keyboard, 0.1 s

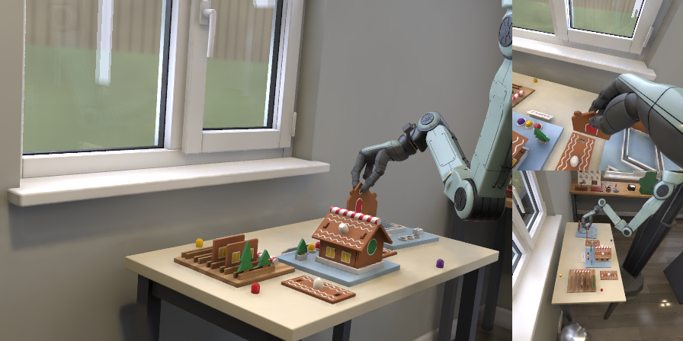R 329 331 1854, -37 88 -31, -70 -5 71, 1, tips 19 44 148, 31 64 150, 8 65 149, -13 51 68. Base. Camera 501, 1 17 99, 100 -8 0

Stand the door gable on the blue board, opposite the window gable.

> d19 f1 w13 e1 x1
